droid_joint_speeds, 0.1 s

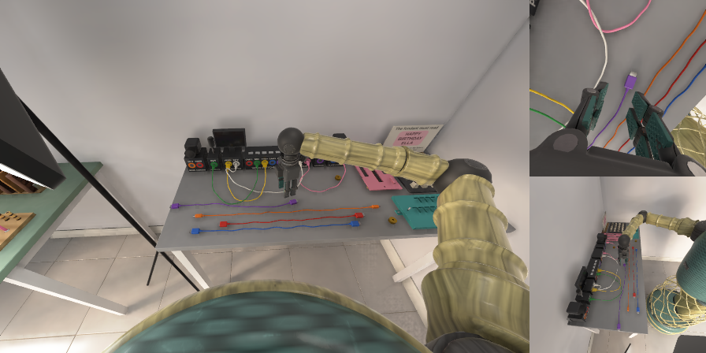R joints 81 45 98 121 -96 -96 149, 620 -119 85, 1 -3 -100, -96 -28 0, 42. Torso joints 593. Base. Camera 131 -5 644, 71 -3 -71, -5 -100 0

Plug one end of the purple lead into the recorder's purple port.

[-0.06, 0.10, -0.04, 0.14, -0.08, 0.01, 0.08, 0.62, 0.004, 0.000, 0.000, 0.00]
